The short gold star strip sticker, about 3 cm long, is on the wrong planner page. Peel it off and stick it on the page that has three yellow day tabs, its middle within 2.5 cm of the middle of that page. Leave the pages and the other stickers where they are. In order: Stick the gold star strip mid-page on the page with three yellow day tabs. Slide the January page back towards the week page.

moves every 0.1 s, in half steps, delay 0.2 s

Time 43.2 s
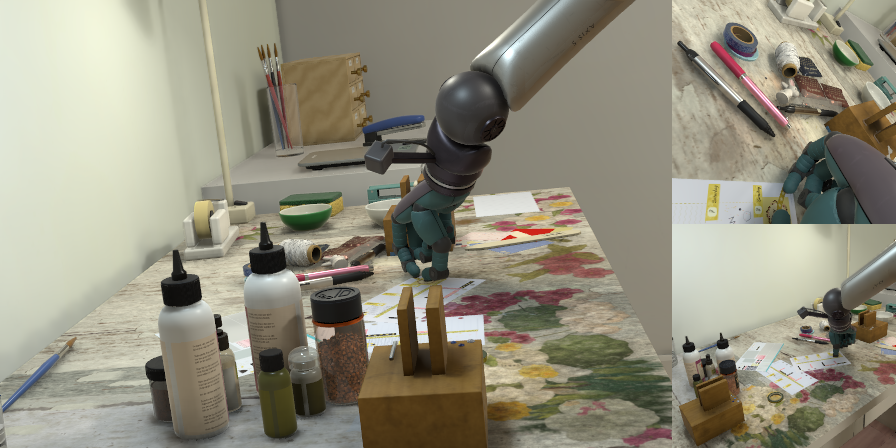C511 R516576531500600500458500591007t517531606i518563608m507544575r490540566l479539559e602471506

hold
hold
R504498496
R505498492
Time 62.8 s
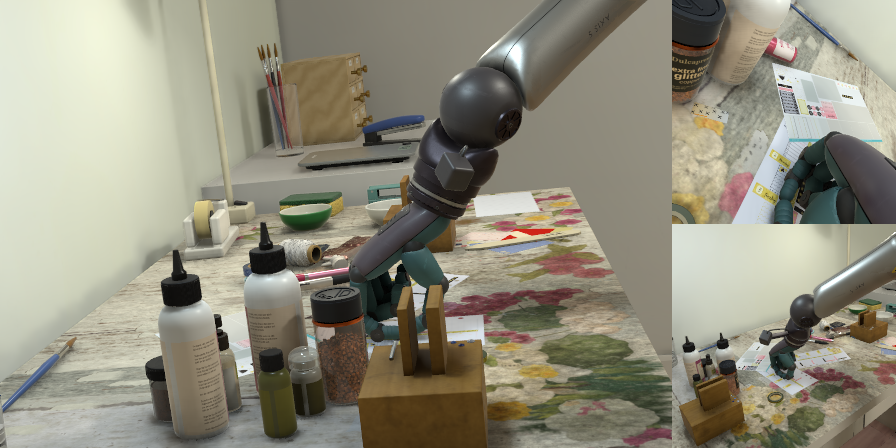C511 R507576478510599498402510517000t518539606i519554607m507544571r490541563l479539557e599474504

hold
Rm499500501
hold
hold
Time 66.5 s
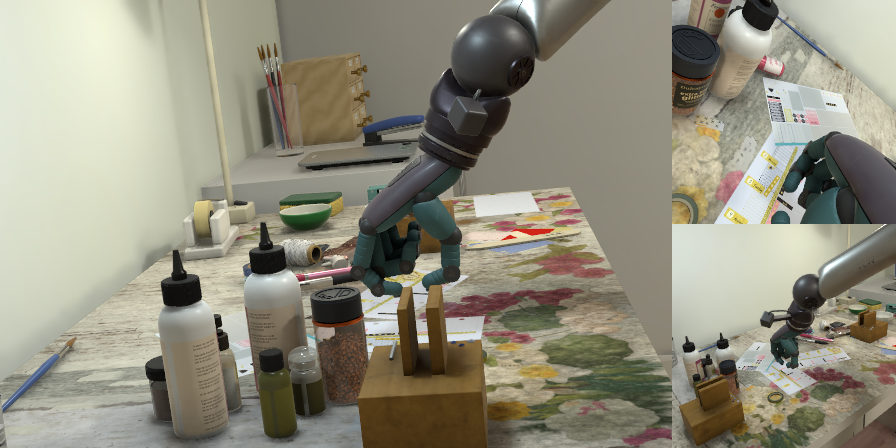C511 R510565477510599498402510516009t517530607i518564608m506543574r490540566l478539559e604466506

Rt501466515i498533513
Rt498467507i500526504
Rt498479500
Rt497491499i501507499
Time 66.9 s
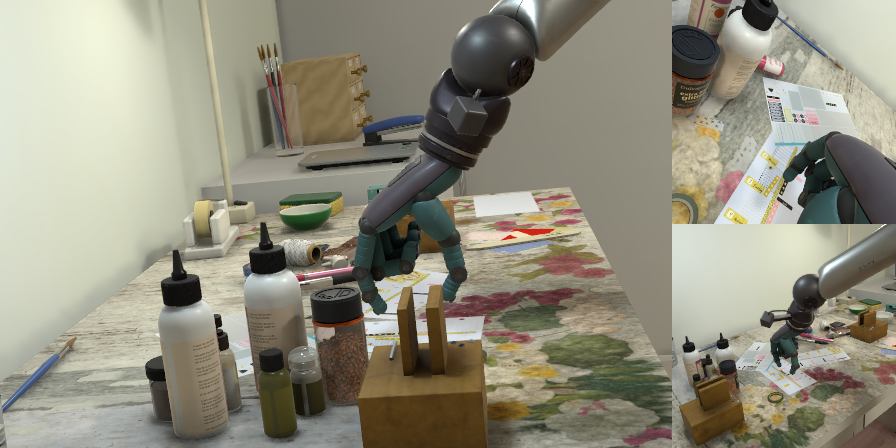C511 R510565477510599498402510516043t519509623i514590625m506543574r490540566l478539559e604466506

Rt498497499i500505499
hold
hold
R486496503500502506500
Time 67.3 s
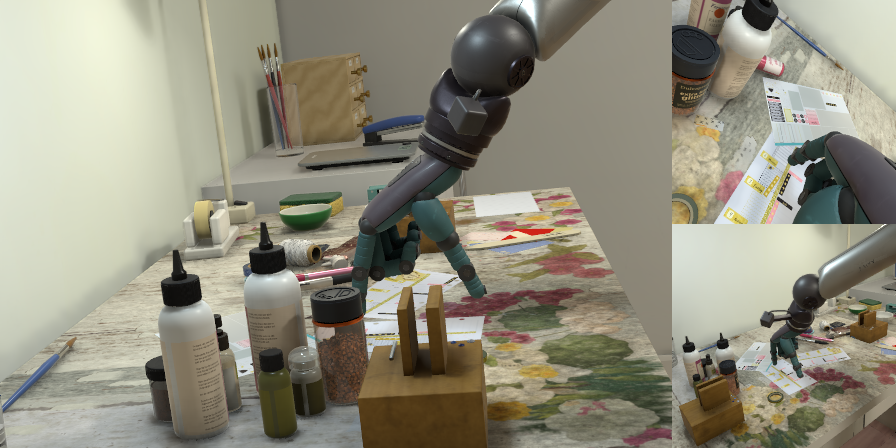C511 R510565477510599498402510516072t516488623i515605624m506543574r490540566l478539559e604466506

R471494508503506514500
R449492514506510524500
R433494517508512531500
R423498518509514535500
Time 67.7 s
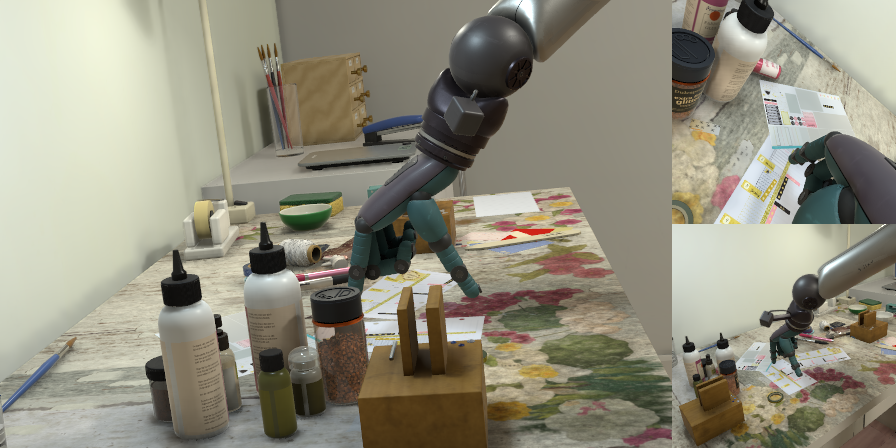C511 R508564478507600499402508518072t515488623i515606624m506543574r490540566l478539559e603466505

R423508518509514535500
R441518512506512532500
R460526507506510526500
R480524503
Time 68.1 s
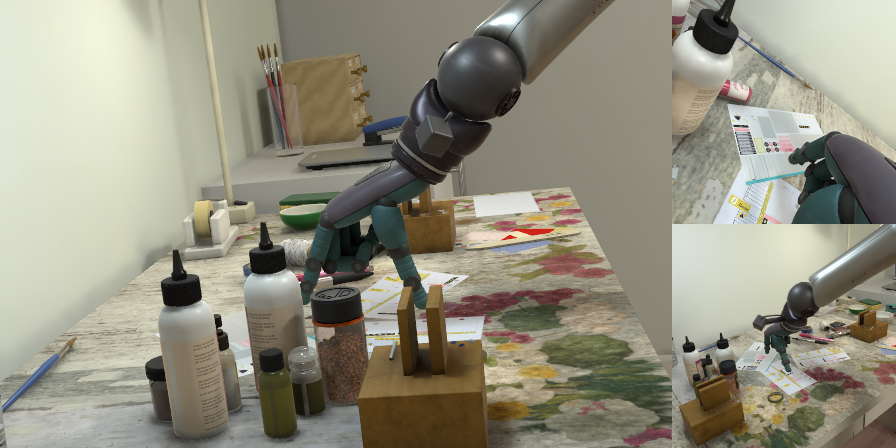C511 R496564481490599504404489525072t515488623i515606624m506543574r490540566l478539559e599468500

R492518501503504510500
R498512500
R500508500
hold
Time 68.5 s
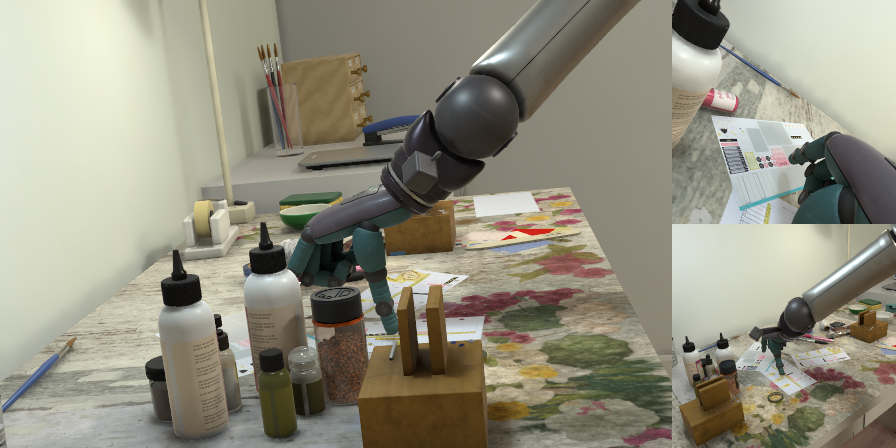C511 R490568483479598507407478529072t515488623i515606624m506543574r490540566l478539559e596473498

hold
hold
R502496498
R504488500
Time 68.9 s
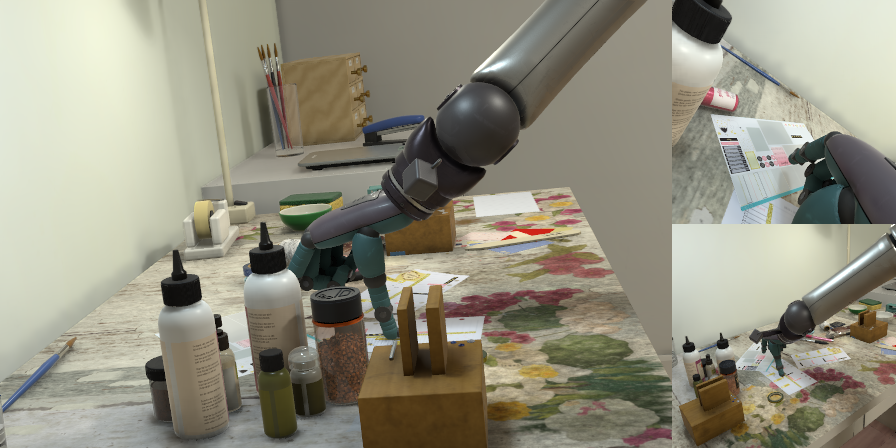C511 R490569483479597507407477529072t515488623i515606624m506543574r490540566l478539559e596473498

R505476510
R508466526
R516464555
R524470582
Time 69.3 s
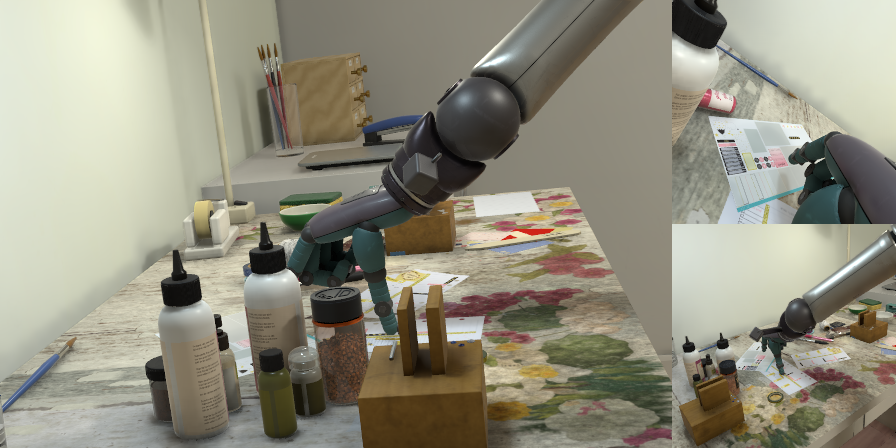C511 R490567484478597507407477529072t515488623i515606624m506543574r490540566l478539559e596472498

R530478604
R532490612
R532504612
R532516604
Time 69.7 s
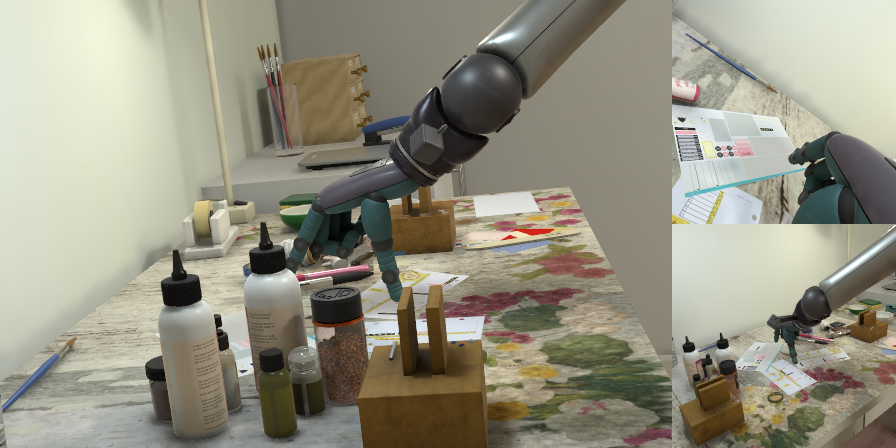C511 R493563497478597507407477529072t515488623i515606624m506543574r490540566l478539559e601468503

R526526582
R518530555
R510528527
R505522512500500500500
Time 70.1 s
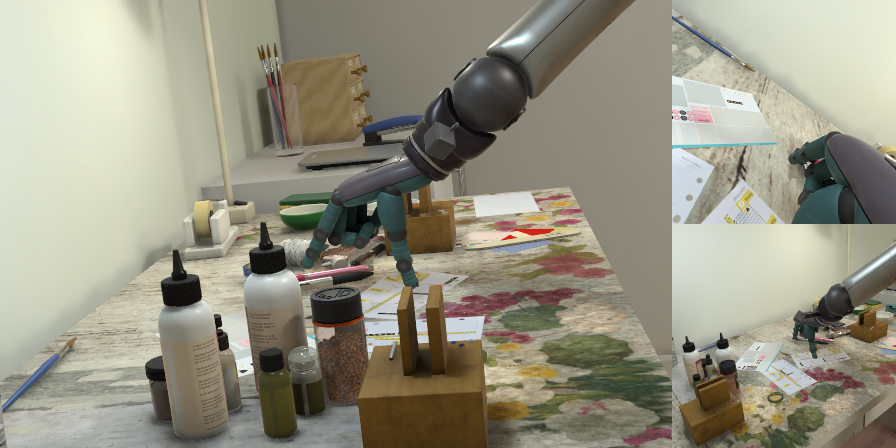C511 R498565513478597507407477529072t515488623i515606624m506543574r490540566l478539559e606468509

R502514502
R502508500
R502504498
hold
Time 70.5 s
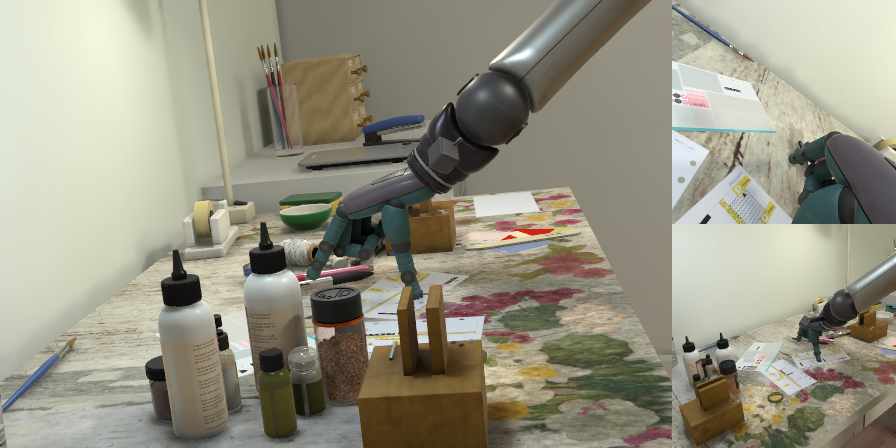C511 R498569515478597507407477529072t515488623i515606624m506543574r490540566l478539559e607471512

R502504498
hold
hold
R504504496500502502500
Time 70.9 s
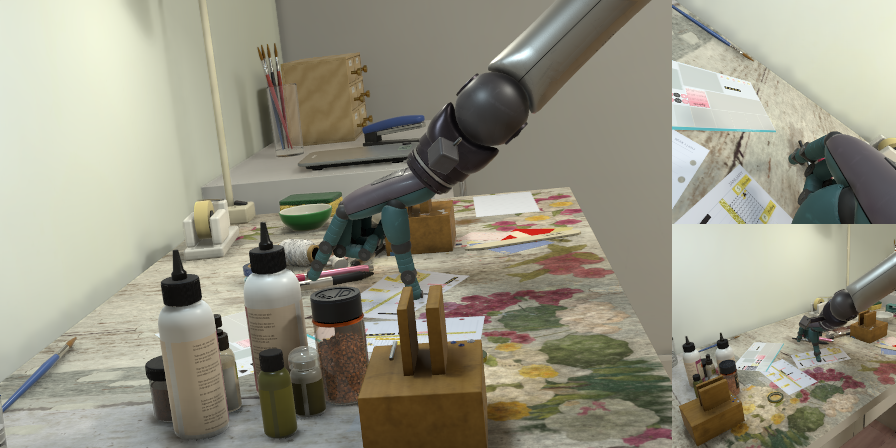C511 R498569515479598507407478529072t515488623i515606624m506543574r490540566l478539559e606471511

R504502496500504502500
R506502494500506502500e505514512
R505502492500508502500t501499499e503514510
R507502489500510502500t502499499e501514508
R507502487500512500500t502497498e498512504
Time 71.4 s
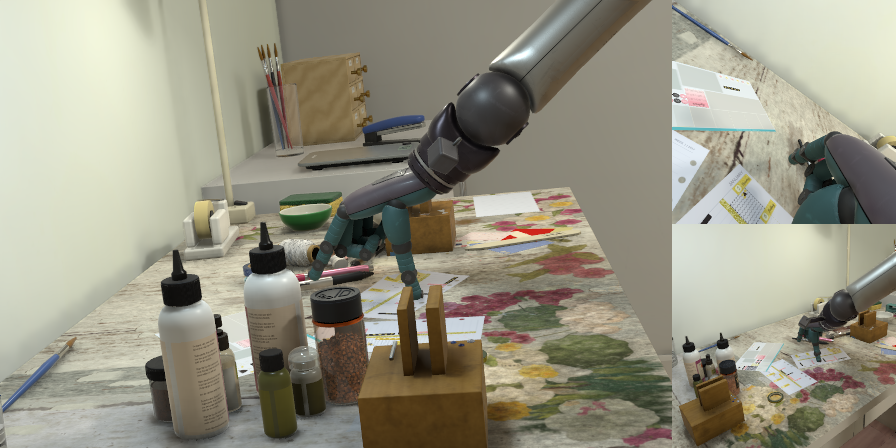C511 R499569515479598507408478531071t514489623i515606624m506543574r490540566l478539559e607471512

R507502487500512500500t503496498e496508500
R507502487500512500500t503496498e496506498
R505502490502510502500t502496499e496504496
R505500492502508502500t502497500e494506496
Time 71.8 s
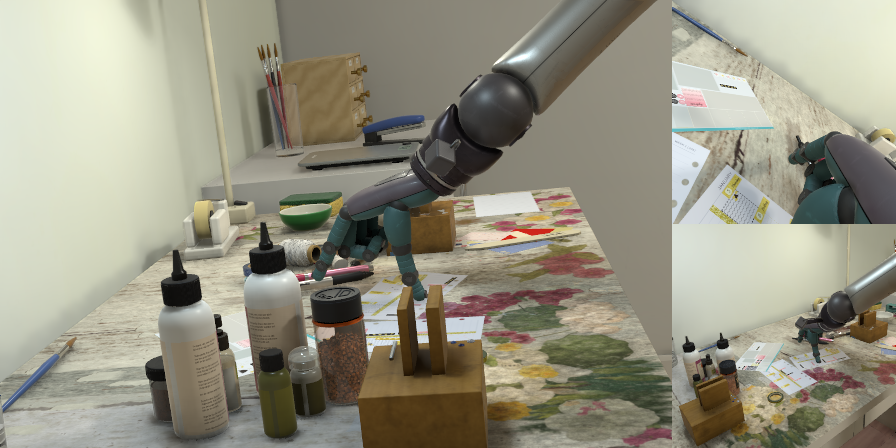C511 R500569514479598508409478536073t514487621i515606624m506543574r490540566l478539559e607472513

Rt502498500
R502502494500504500500
hold
R502502496
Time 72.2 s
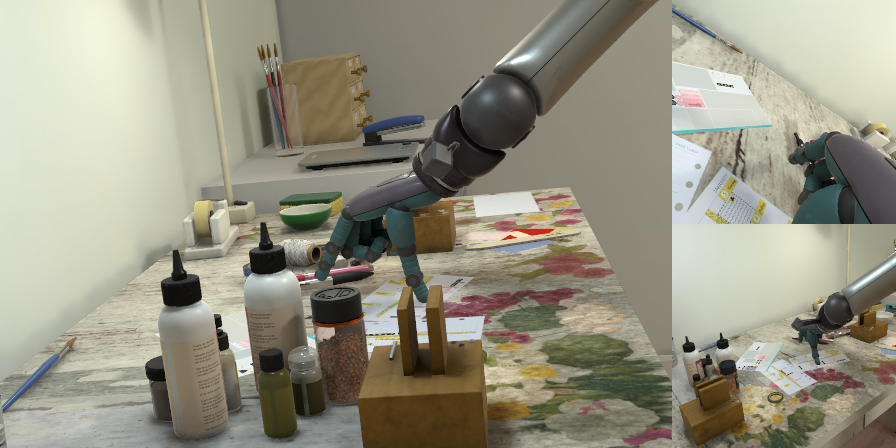C511 R500569513480597510411478540076t514484621i515606624m506543574r490540566l478539559e607472512

hold
R502500496500500502500t503500500
hold
Rt503500500
hold
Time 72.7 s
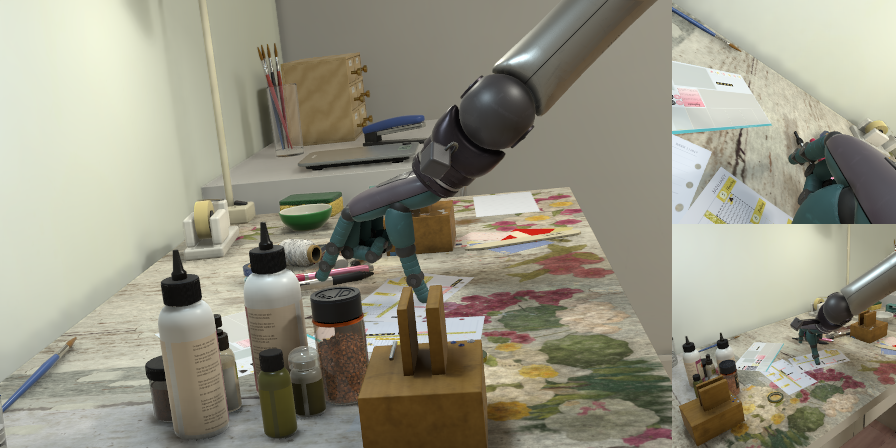C511 R500569513480598509412478541076t514484620i515606624m506543574r490540566l478539559e606472512

R502496496
R502488496t504500500
R504482496500500500500t502518503i500488502
R506480498500500498500t499519504
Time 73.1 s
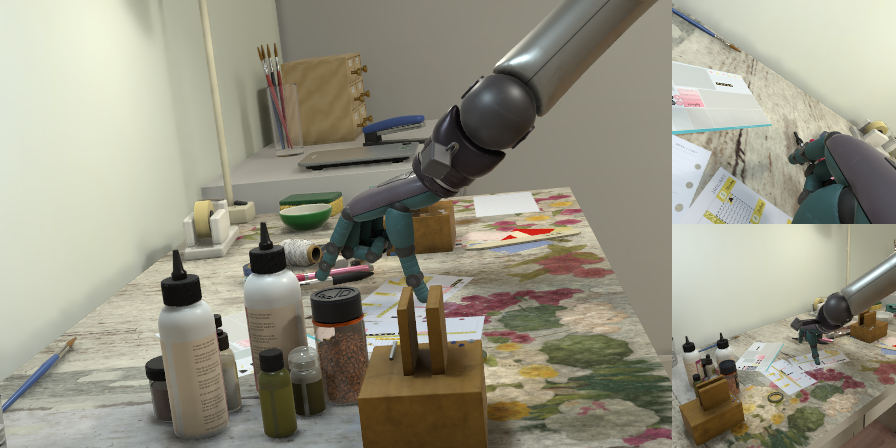C511 R500569513480597510412478541076t514484620i515606624m506543574r490540566l478539559e606472512

R508486497498500496500t498516503i500487501
R508492497498500494500t499508502i500489500
R510498495498500494500t500515501i500489500
R510500497498500494500t500504499i500490500
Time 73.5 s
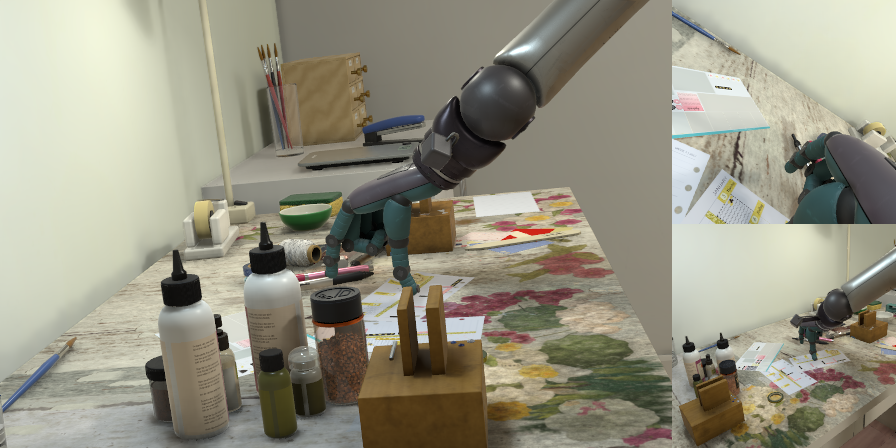C511 R501567513481598509411479541052t515501624i515593626m506543574r490540566l478539559e607470511

R510502495498500494500t500498498i500496500
R510502497497500492500t500503499i500496500
R510502495497500492500t500507499i500497500
R510500497495500492500t500498500i500498500
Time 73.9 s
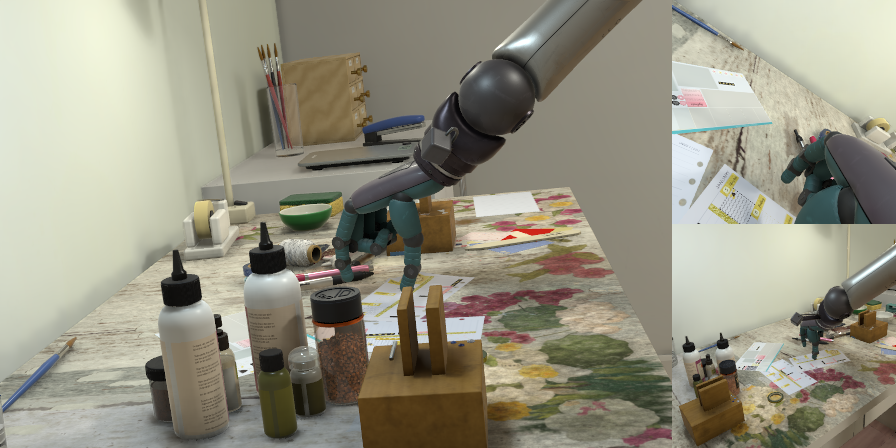C511 R502567512484598507411483541038t515509625i515581626m506543574r490540566l478539559e607468510

R512502497t500506499i501489498m500500499r500500499l501500499
R512502497498500494500t500503500i500499500m500500501r500501500l501500500
R512502495498500494500t500510499i500493499m500500499r500500499
R512500495497500492500t499501500i499505501m500500501r500500501
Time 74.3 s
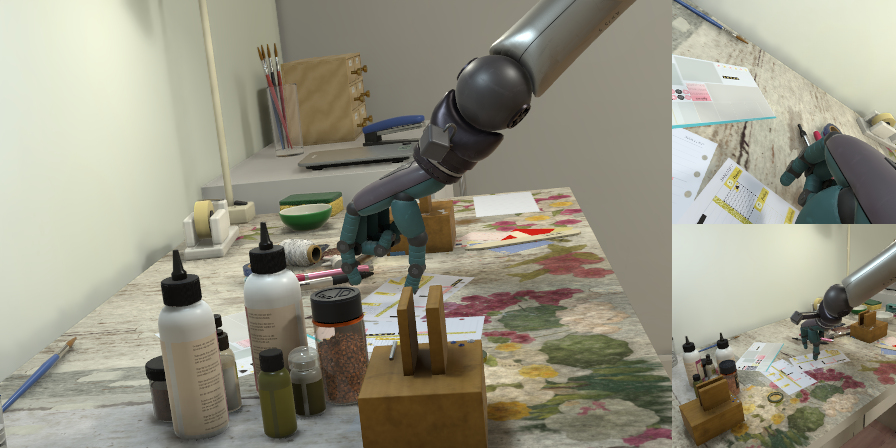C511 R504568512488599505410487542033t515512625i515576625m506543574r490540566l478539559e607467510

R510500495497500492500
R510500497497500492500t500497500
R510502497496500494500
R512502495496500494500
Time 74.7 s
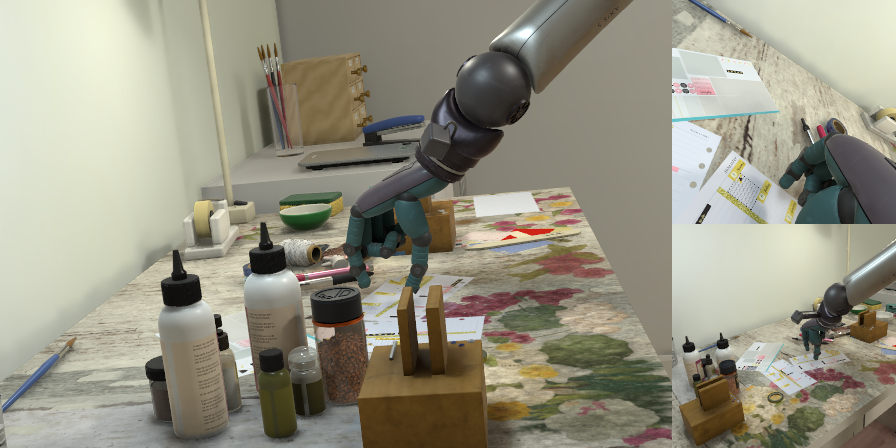C511 R505568511492600504410491542027t515518624i515576626m506543574r490540566l479539559e607467510

R512500495498500494500
R512500495498500494500
R510500495498500494500
hold
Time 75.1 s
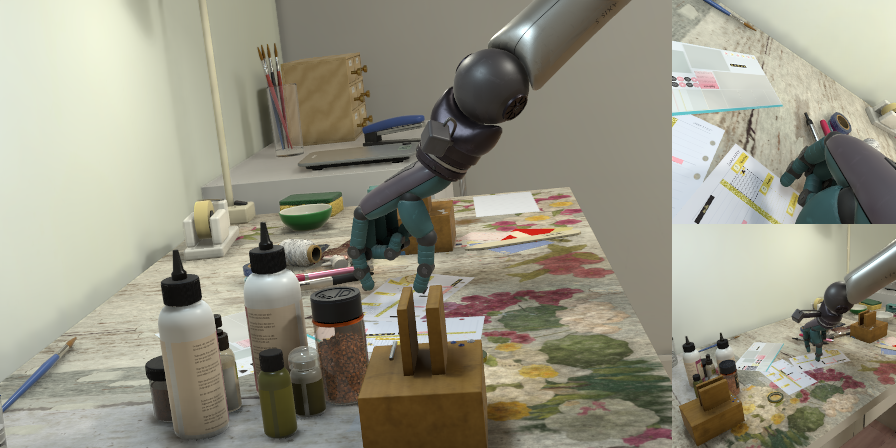C511 R507569511495600502409495542029t515516624i515577626m506543575r490540566l479539559e607467510

hold
hold
hold
R502506498
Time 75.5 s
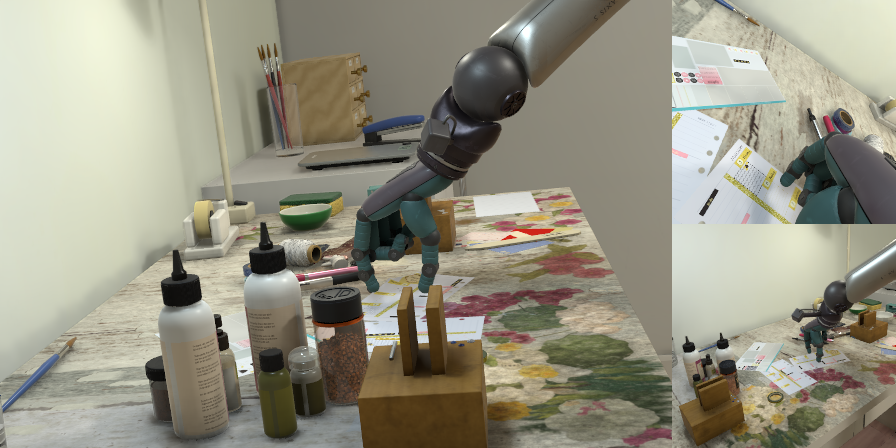C511 R508569510498600501409498542029t515516624i515577626m506543575r490540566l479539559e608467511

R502514498
R502518498
R502514500
R502510500
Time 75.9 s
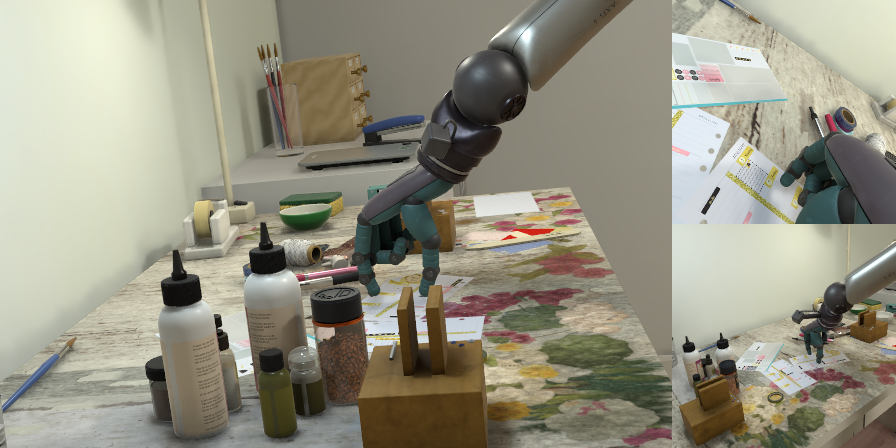C511 R508571510498600500409498542029t515516624i515577626m506543575r490540566l479539559e607468511

R502510498
R502510498
hold
hold
